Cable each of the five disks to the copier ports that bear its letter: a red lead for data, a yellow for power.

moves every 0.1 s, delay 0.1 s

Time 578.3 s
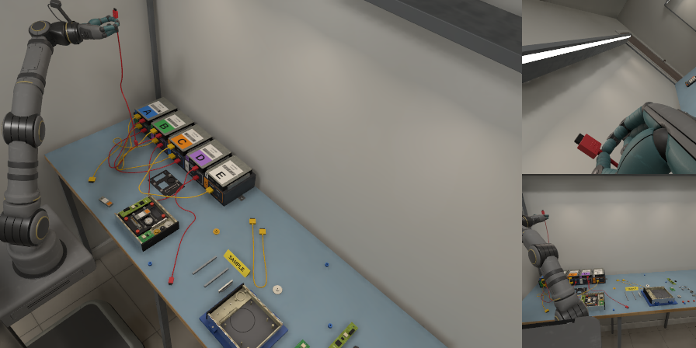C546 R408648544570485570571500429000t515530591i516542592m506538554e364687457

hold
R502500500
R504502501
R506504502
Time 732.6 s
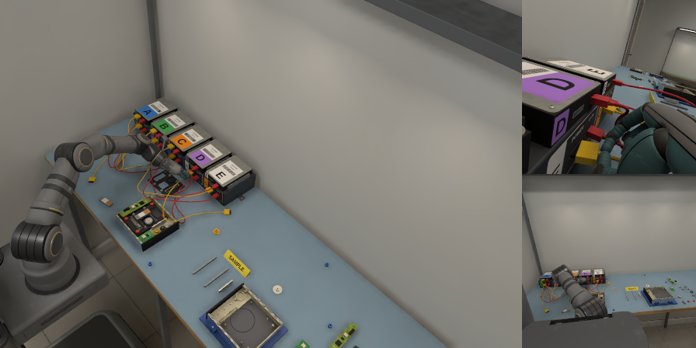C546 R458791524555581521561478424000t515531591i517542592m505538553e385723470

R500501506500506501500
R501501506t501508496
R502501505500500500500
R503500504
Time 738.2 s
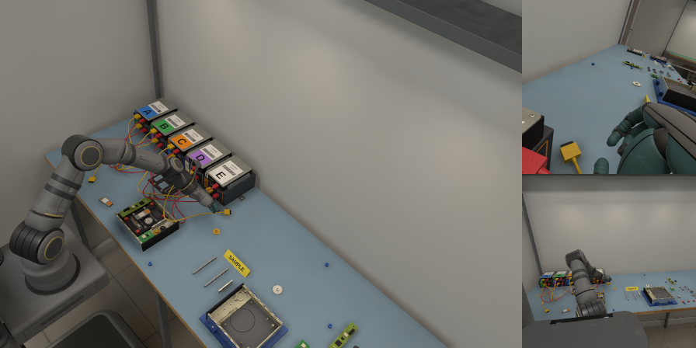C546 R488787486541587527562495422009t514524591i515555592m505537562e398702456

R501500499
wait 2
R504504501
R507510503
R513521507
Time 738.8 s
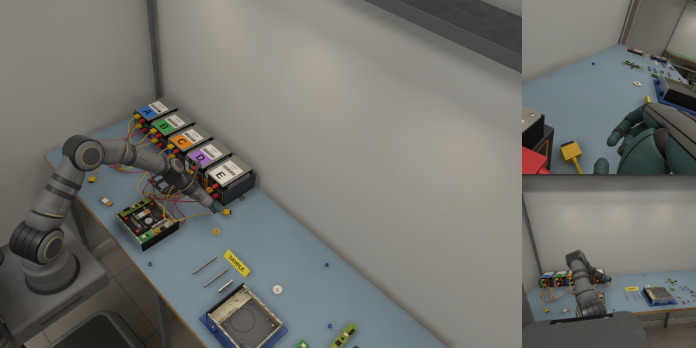C546 R489788486541587527562495422009t514524591i515555592m505537562e399703456

R517528509
R516531509e514531512
R513529506
R508521503
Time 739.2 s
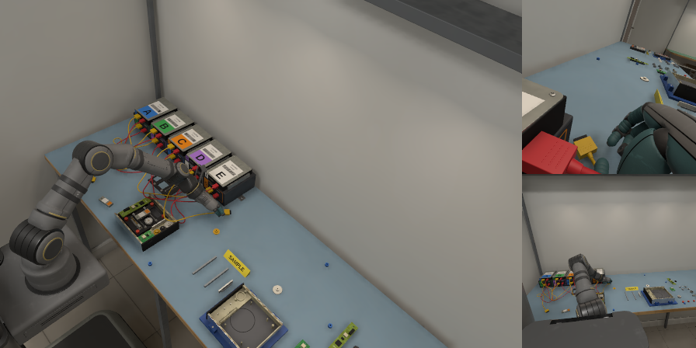C546 R493795488541587527562495422009t514524591i515555592m505537562e403710459

R504514501
R502508500
Rt500503500i500497500
R500502501t500505500i500495500
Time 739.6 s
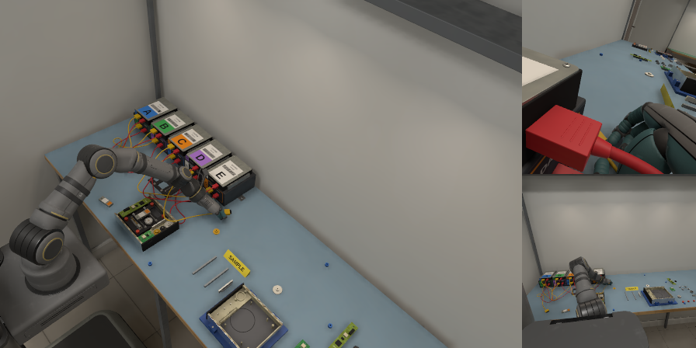C546 R494800489541587527562495422009t515524590i515555591m505537562e405715461

R501502502i501495500
Ri501495500
Ri501495500
R501499499i500495500
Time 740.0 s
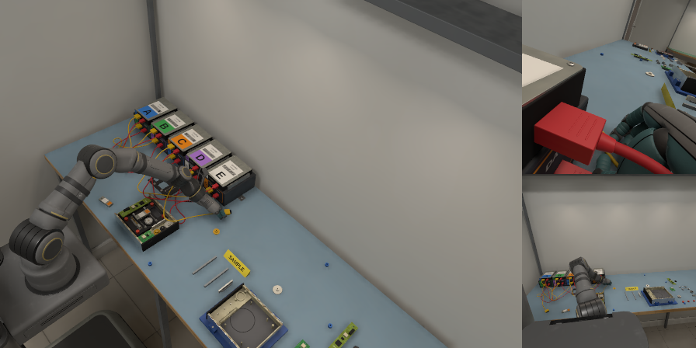C546 R494800489541587527562495422002t515528590i516549592m505537562e405715461

R501495497t500502501i500495500
R501489494t500503500i501495499
R501482491t500504500i501495499
R501481491t500505500i501495499
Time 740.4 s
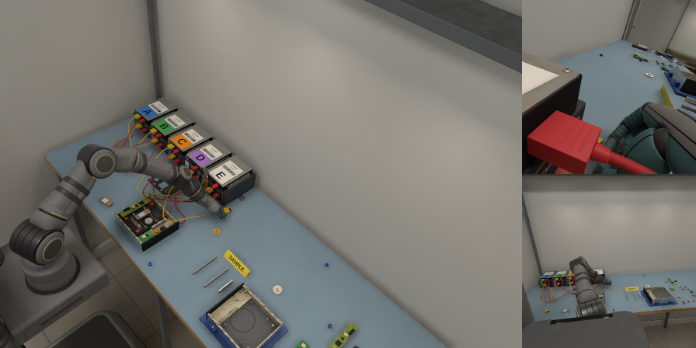C546 R494798489541587527562495422000t515530591i516543592m506537562e405714460

R501483492
Rt500501499i500499499
Rt500505497i500495496m500500499
Rt501508495i501492494m500500497
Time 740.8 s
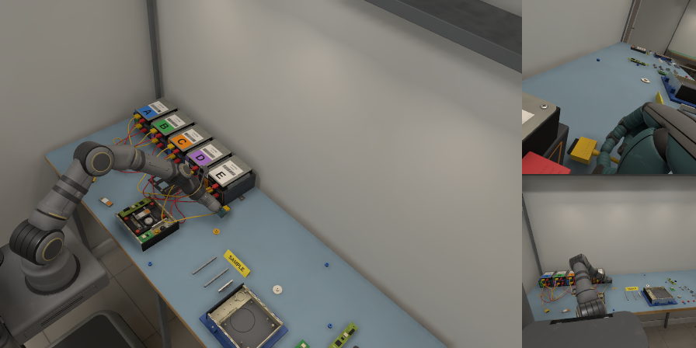C546 R495794486541587527562495422000t515531592i516543593m505537562e404710458

Rt501510494i502491493
Rt501510495m500500497
Rm500500497
hold
Rm500500497
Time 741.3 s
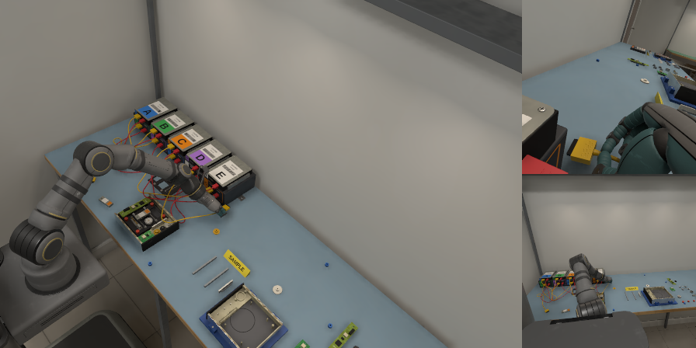C546 R495793486541587527562495422000t515532591i516542592m506537558e404710458

R500499500
Rm500500498
Rm500500498
Rm500500498
Rm500501498
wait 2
R499497499501499500500
R499493498502498501500
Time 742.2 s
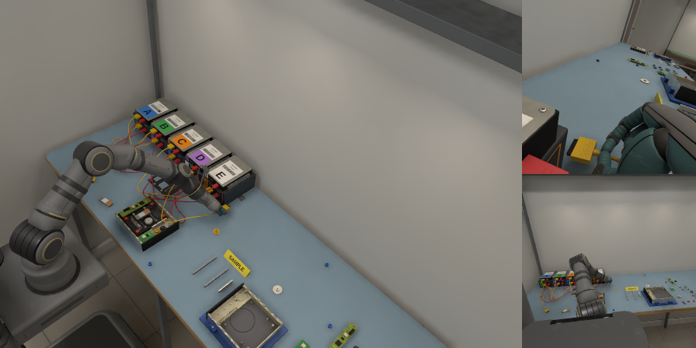C546 R495793486541587527562495422000t515532591i516542592m506538553e404709458

R496483496504496501500
R494472494505494501500
R489462495506491500500e482466482
R485456498505490499500e477463480
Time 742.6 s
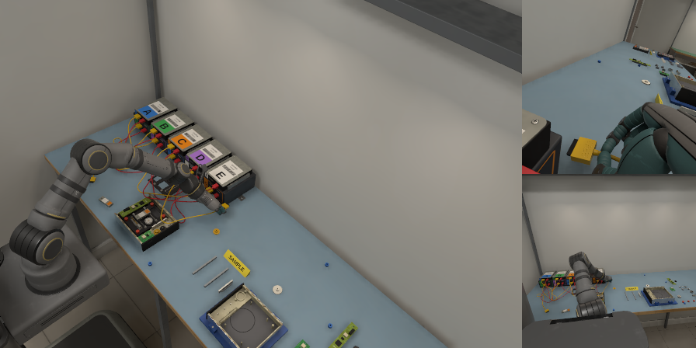C546 R494790486539587531565498424000t515532591i516542592m506538553e403705456

R479456505504489497500e474466480
R474460512503489497500e473470482
R470470520503489497500
R468480526504490497500
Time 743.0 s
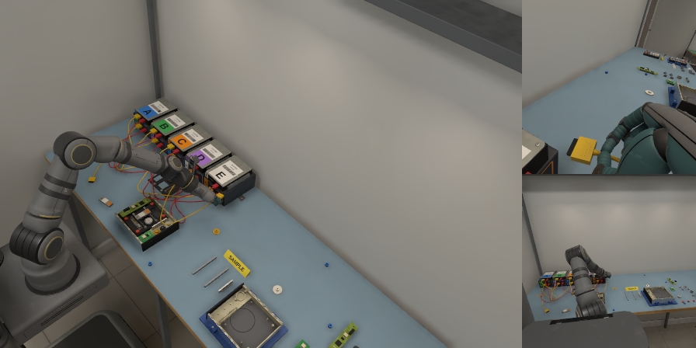C546 R488777487537584539573500431000t515532591i516542592m506538553e395695450

R469493529505492497500
R473504528506494496500
R481514524505497494500
R489519520505499492500
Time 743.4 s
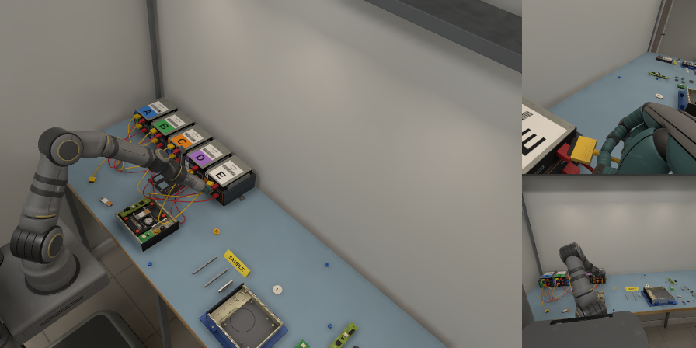C546 R479772495536581546579500438000t515532591i516542592m506538553e388691449

R496520515503501491500
R500517511503502491500
R502512506
R502507503501501495500
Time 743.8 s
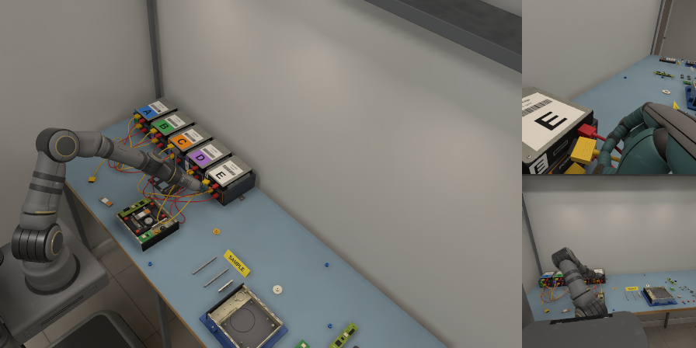C546 R476778500542576549579496438000t515532591i516542592m506538553e383698457

R502503501
hold
hold
hold
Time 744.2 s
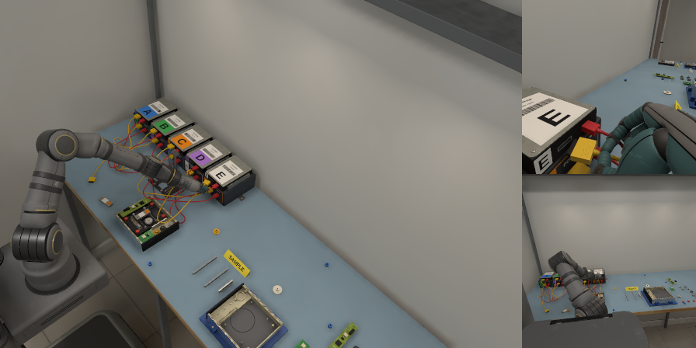C546 R477780501546574550578493438000t515532591i516542592m506538553e381701460

R501501500
R501501501
hold
hold
R501500500
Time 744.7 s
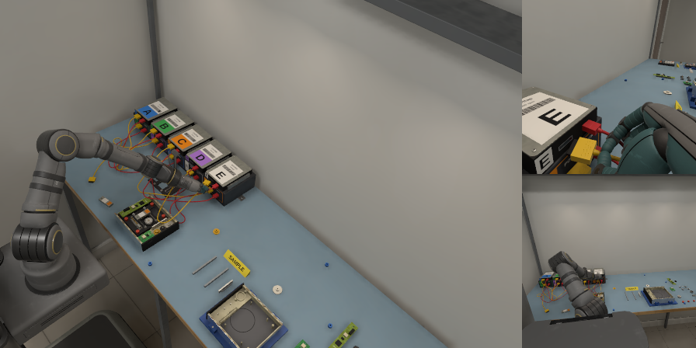C546 R477780502546574549578493438000t515532591i516542592m506538553e381702460

R501500500
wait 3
R501499501
R502499501
R503499502
R504499502
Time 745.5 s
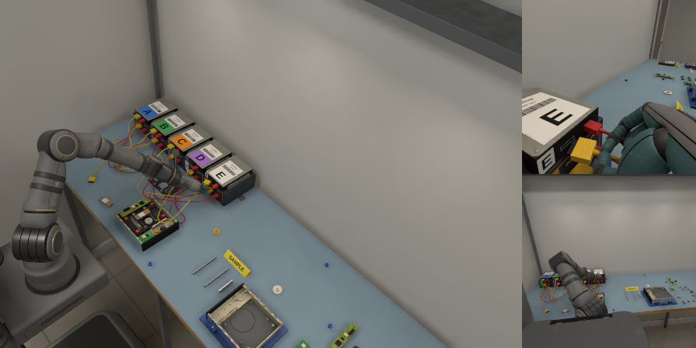C546 R477780502546574549578493438000t515532591i516542592m506538553e381702460

R504500503
R503500502500501500500
R502499501500503500500
R501499501501508500500
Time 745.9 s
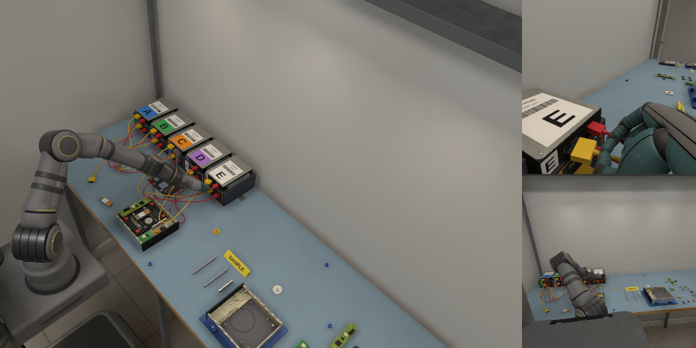C546 R478780503546574549578493437000t515532591i516542592m506538553e382702460

R500498501501514500500
R499499502500519500500
R497499503500522501500
R497500505499521501500e510515508
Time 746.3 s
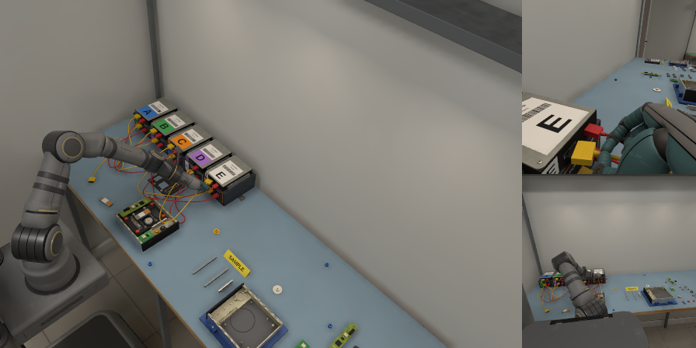C546 R478779503553573543568493427000t515532591i516542592m506538553e384703461

R496501506499519502500e509516509
R497501507498514503500
R499500507498508503500
R501500506498503503500
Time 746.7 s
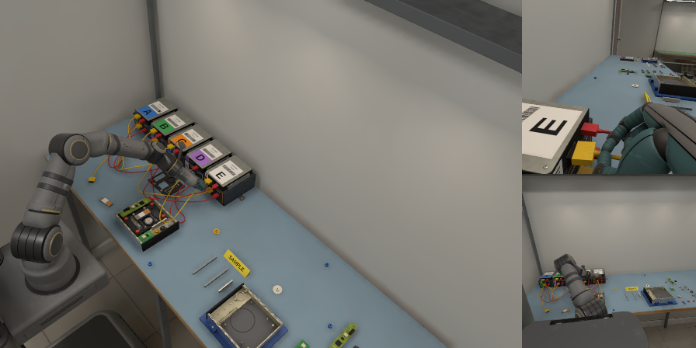C546 R477780504559575531554493416000t515532591i516543592m506538553e387707463

hold
R502500504499499501500
hold
R502500503i502490494
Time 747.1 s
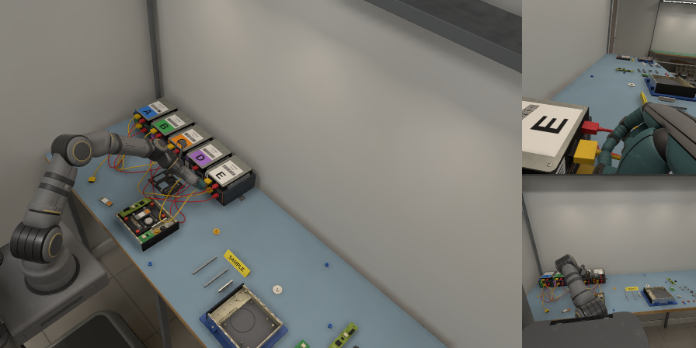C546 R477779505558576529552493415000t515532591i516543592m506538553e389708463

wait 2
R503500504t501508496i502491495
Rt501507496i502492495
R504500505t501506497i502493496
R504501506
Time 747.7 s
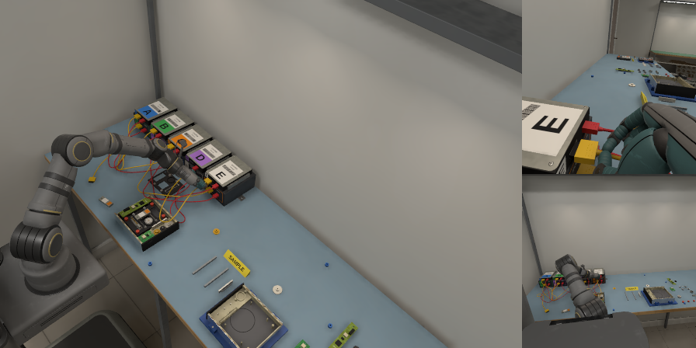C546 R477779505558576529553493415000t515532591i516543592m506538553e389708463

Rt501505497
hold
R504500505i501493497
Rm500500501
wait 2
R504500505499496500500t501508496i502491495m500499501
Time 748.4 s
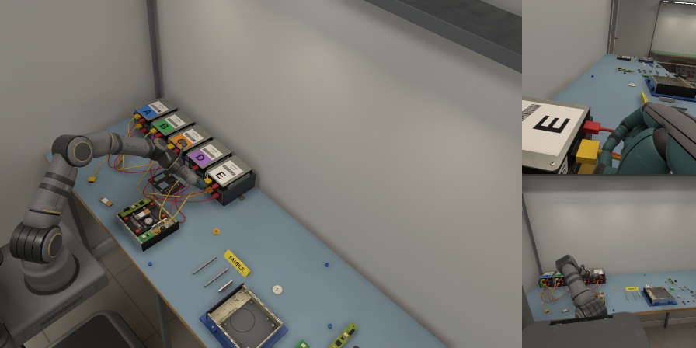C546 R477779505558576529553493415000t514532591i516543592m506538554e389708463

R504501506499493500500t502512493i503487492
R505501507498488500500t502514492i503486491
R505501508498486500500m500501499
R506501509498488500500
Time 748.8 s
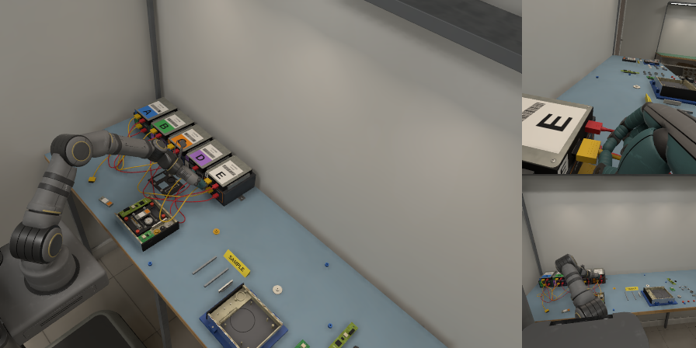C546 R477779505556577532558492419000t515533591i516543591m506537554e389707463

R506501509
R506501509
hold
hold
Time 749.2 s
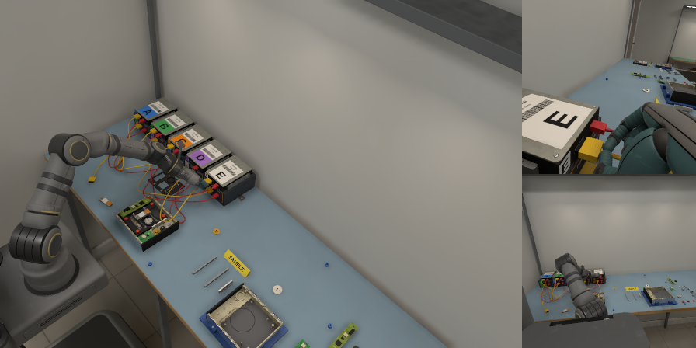C546 R477779506553577535564490424000t514533590i516544591m506538553e388706462

R506501509499495499500m500500499
R506501510499492499500
R507501511498489499500
R507501512498489500500i503485491
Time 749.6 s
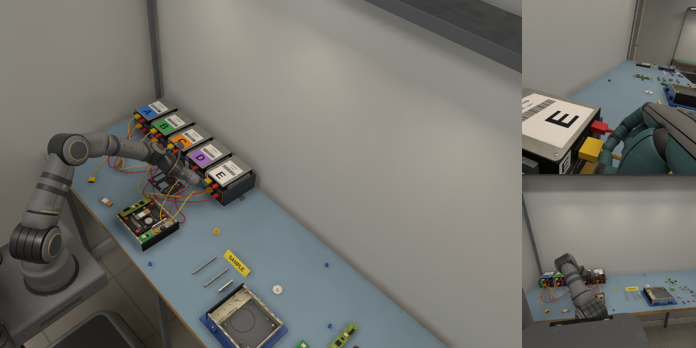C546 R477779506553577536567489426000t514533590i516544591m506538552e388706462

R506502512499491500500
hold
hold
hold
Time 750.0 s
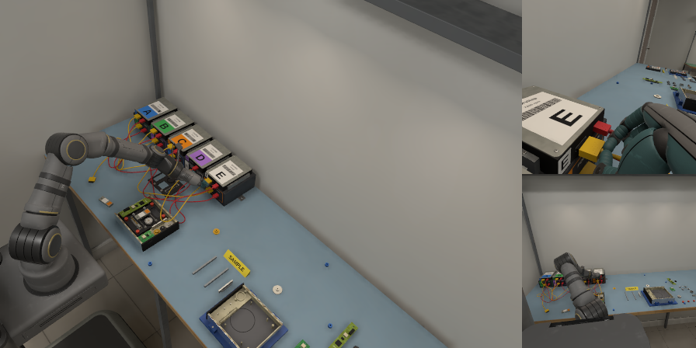C546 R478780506550577539572488432000t514533590i516544591m506538552e387705461

hold
R506501513
hold
R507501514
R507502515
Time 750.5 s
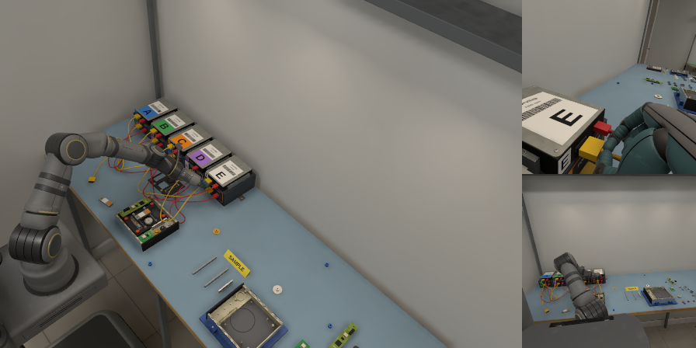C546 R478779506550577539572488432000t514533590i516544591m506538552e387705461

hold
hold
hold
R503501509
R501501508i503486491
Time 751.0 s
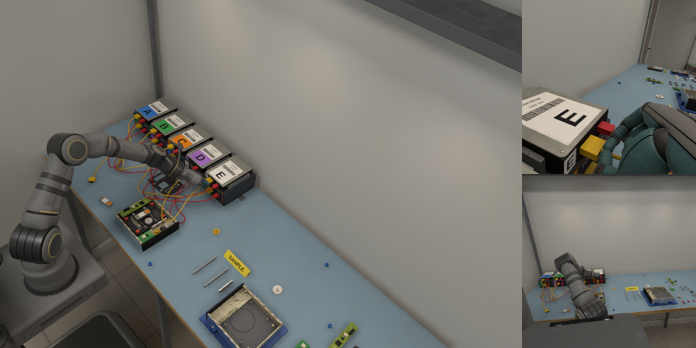C546 R478780507550577539572488432000t515533590i516544591m506538552e387705462

R500501506t501509495i502491494m500499502
R499501505t500500499i500501499m500498506
R499501505t500494500i499508500m500500507
R500500505t500492501i499508501m500500505
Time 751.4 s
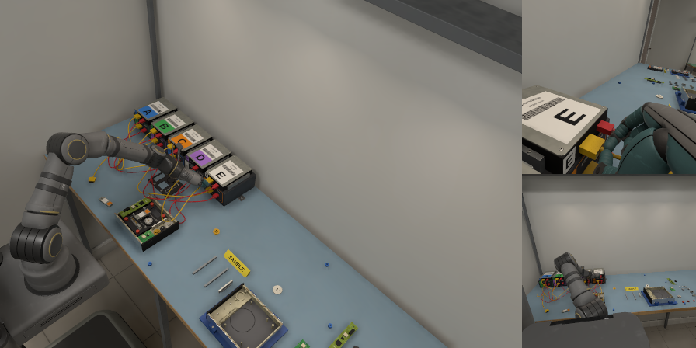C546 R478780507550577539572488432000t514534590i516545591m506537555e387705461

R499498502i499507501
R498492498t500497501m499500502
R494481494i499503502m499500503
R490470489t500498500i499504501e488477484
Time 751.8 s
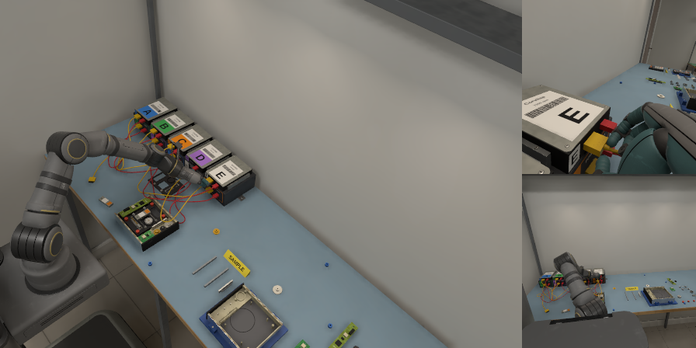C546 R477779508549577540573488433006t514526591i515553591m505537560e386704461

R487462486i500501500e486472479
R486461485
R488467487i500498500
R491475490i500499500
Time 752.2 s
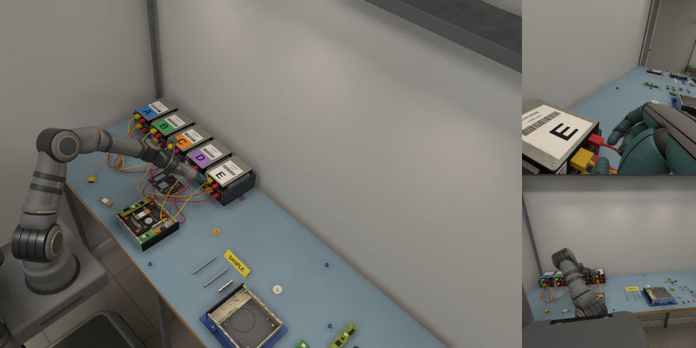C546 R474770505549577540573488433009t514525591i514556592m505537562e383697456

R495485494
hold
R500497498
hold
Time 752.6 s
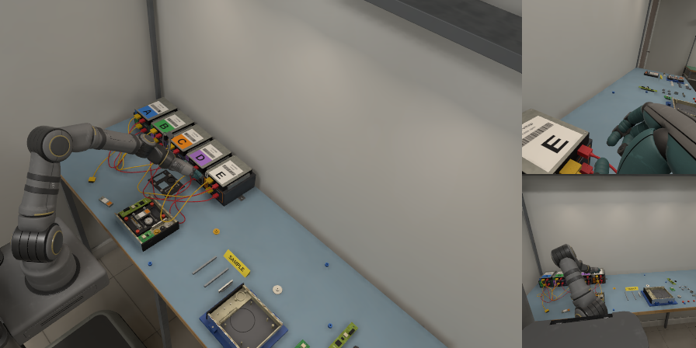C546 R471764502549577540573488433009t514524591i514555592m505537562e381692451

hold
R498500498499502501500
R494500497499505502500
R486500493498511504500
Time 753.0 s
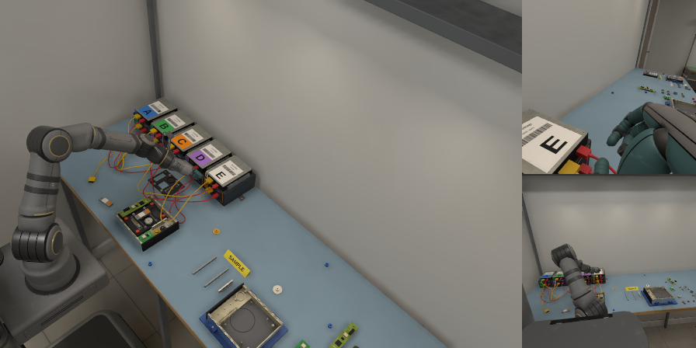C546 R471763502549578539573488432009t514524591i514555592m505537562e381692451

R479500489497517507500
R470500485497523510500
R464501482497528512500
R459501480498531514500
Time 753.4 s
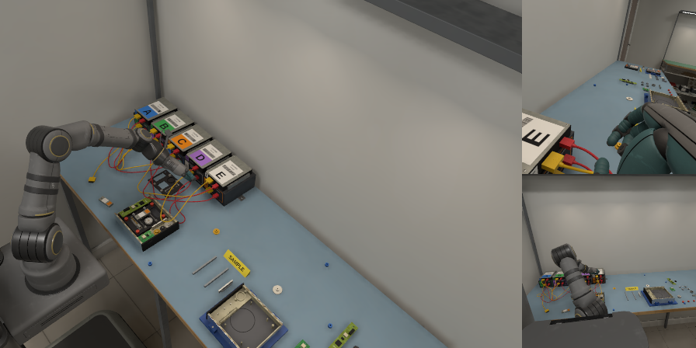C546 R465763499550582529561491421009t514524591i514555592m505537562e381691451

R457502478498533515500
R455503477500534514500
R454504476500535514500e508500499
R452506475501536512500e512498496
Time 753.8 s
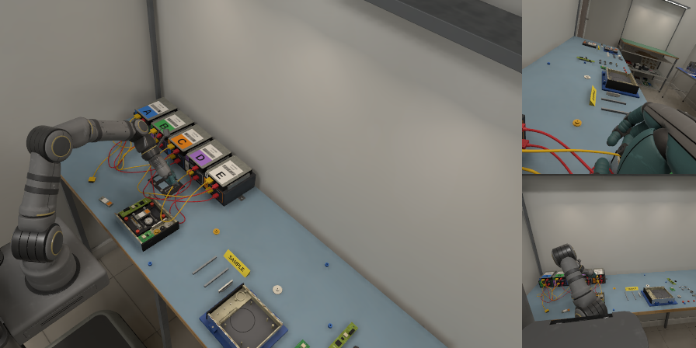C546 R452764492545589512532497405009t514524591i514555592m505537562e381692451

R450507474501538511500e516496493
R449509472501539510500e517495490
R448510471501539509500e518494488
R451511472501536507500e521493485
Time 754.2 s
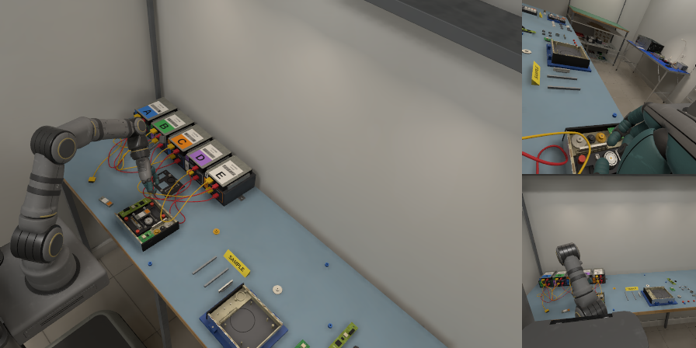C546 R436767484536593498495500400009t514524591i514555592m505537562e385690449

R456510476501532506500e527493481
R466508481501525504500e527495482
R477505486501518503500e523497485
R487502492e515498490
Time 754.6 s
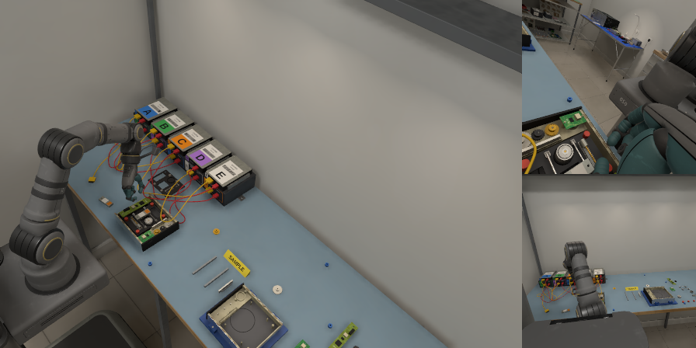C546 R423770477529595489464500407009t514524591i514555592m505537562e392688444

hold
R498500498500502501500
hold
hold
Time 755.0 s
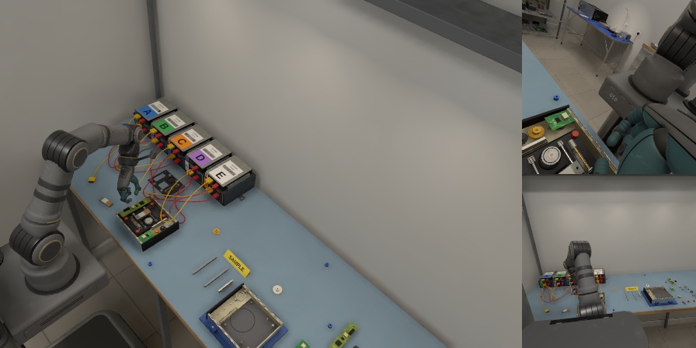C546 R421770475527596488458500409009t514524591i514555592m505537562e395688442

hold
B500501500
B500506500
B501517500
B501531500
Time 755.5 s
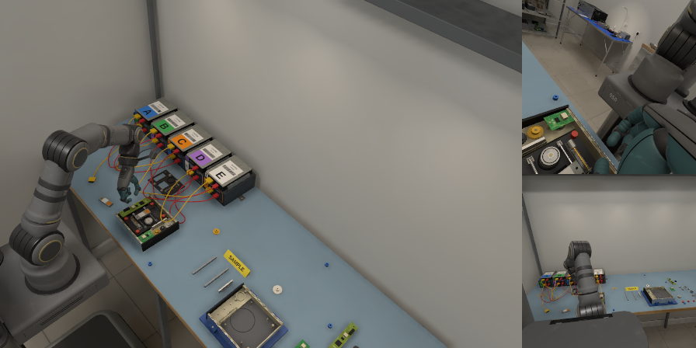C546 R420771475526596488457500409009t514524591i514555592m505537562e395688442

B502544501
B502554501
B502561501
B502567500
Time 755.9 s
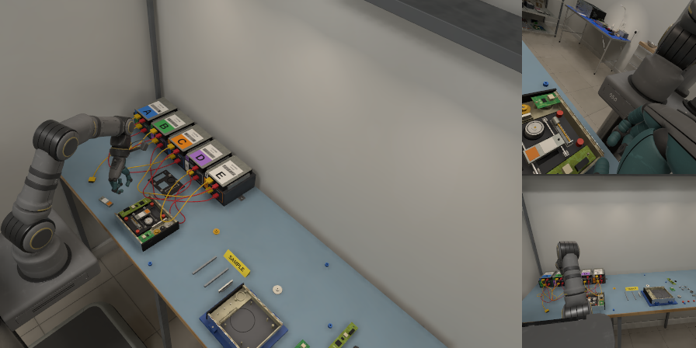C546 R409771486526596488458500409009t514524591i514555592m505537562e384688453

B502570500
B502570501
B502568501
B502563501
